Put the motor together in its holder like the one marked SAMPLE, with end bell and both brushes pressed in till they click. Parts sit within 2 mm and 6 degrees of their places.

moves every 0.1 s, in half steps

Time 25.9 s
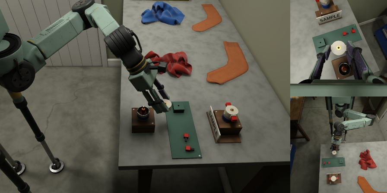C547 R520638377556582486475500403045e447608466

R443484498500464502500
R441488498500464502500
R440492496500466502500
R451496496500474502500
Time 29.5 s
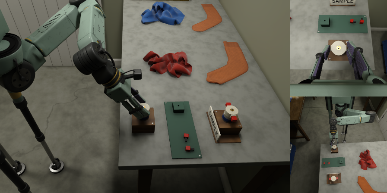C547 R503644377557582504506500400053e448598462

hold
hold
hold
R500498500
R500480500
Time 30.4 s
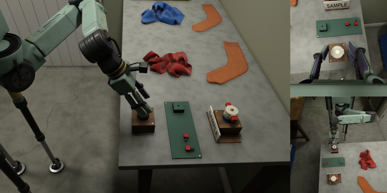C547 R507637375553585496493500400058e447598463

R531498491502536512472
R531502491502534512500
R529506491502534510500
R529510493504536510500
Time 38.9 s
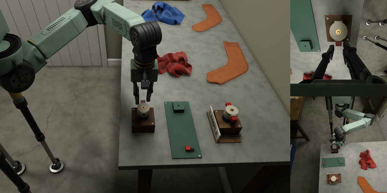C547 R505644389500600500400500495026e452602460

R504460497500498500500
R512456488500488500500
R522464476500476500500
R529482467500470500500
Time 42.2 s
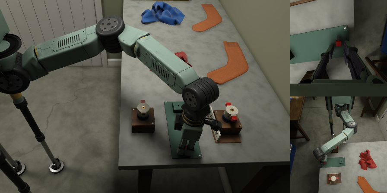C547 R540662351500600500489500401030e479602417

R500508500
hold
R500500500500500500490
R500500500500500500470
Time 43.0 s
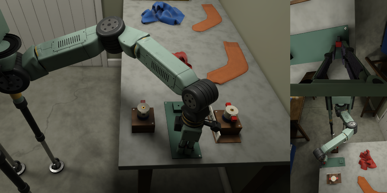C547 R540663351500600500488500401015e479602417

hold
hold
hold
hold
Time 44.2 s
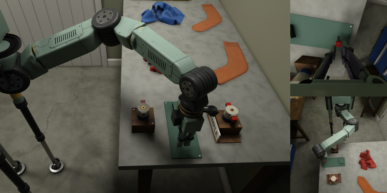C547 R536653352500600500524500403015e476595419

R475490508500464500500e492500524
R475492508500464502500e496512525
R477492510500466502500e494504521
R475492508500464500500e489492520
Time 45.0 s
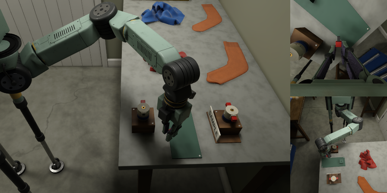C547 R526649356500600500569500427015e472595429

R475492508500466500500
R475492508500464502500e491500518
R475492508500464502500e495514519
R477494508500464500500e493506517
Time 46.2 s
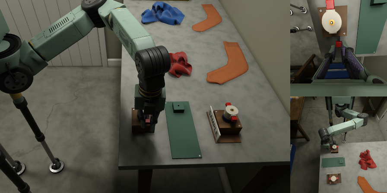C547 R508645360500600500600500502015e465591439

R484498501e497506509
R494498501500498500500
hold
hold
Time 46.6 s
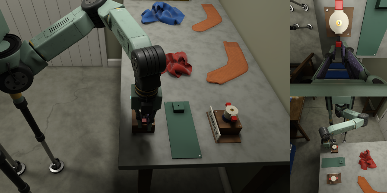C547 R506644360500600500600500506015e465592440

hold
hold
R502500500
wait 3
R499500506
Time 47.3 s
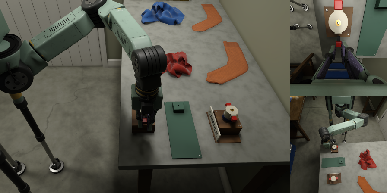C547 R507645360500600500600500506015e465592440

R500500510
R500500514
R498500514
R498500514
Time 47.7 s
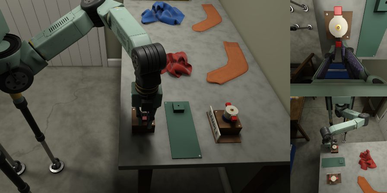C547 R506645363500600500600500506015e463592442

R498500514
R498500514
R500500510
hold
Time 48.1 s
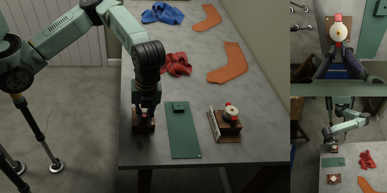C547 R506645366500600500600500506015e462592444

hold
R502500498
R501500492
hold
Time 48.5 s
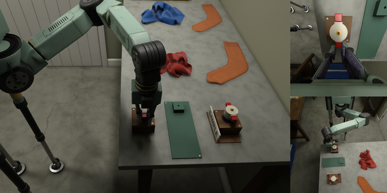C547 R506645365500600500600500506015e462592444

hold
R500498498498500500511
hold
hold
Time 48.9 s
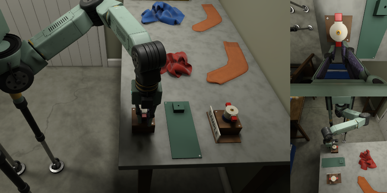C547 R506645365500600500600500506017e462592443

R500498500
R500482502
R500464500500500498500
R498454498498500490500
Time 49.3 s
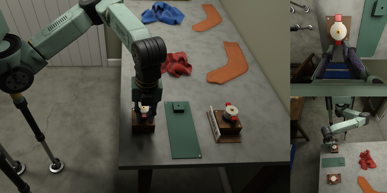C547 R506641365500600500600500506026e462590443

R496450499495500485524
R489452498494500477500e472482523
R485456496493500471500e475498531
R481460495492500467500e478512534
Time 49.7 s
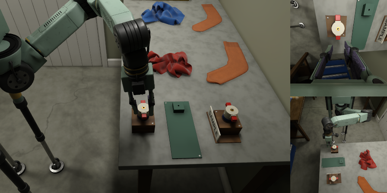C547 R504630364517598496598483506038e456587448

R479462494490500467500e473506533
R477462494491500469500e471498529
R475462494493500471500e476504526
R479468496494500477500e479500518
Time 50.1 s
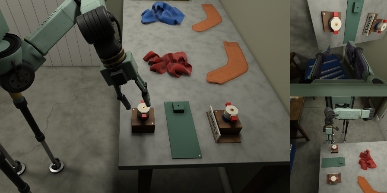C547 R499621363541591489591460508050e450588454

R485476496495500483500e462472515
R491486497496500490500e465466508
hold
R502500500
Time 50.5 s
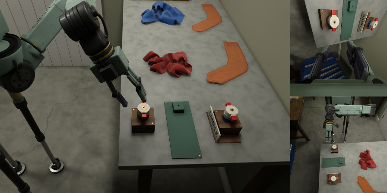C547 R497618363549586487587452510050e445583456

hold
hold
hold
hold
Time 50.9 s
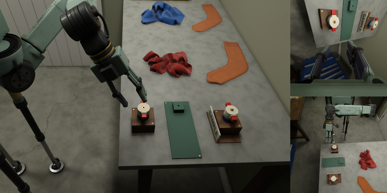C547 R497618363548587487588453510050e445583456

hold
hold
hold
hold
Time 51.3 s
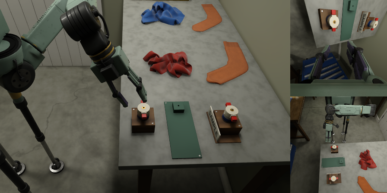C547 R497618363548587487588453510050e445583456

done
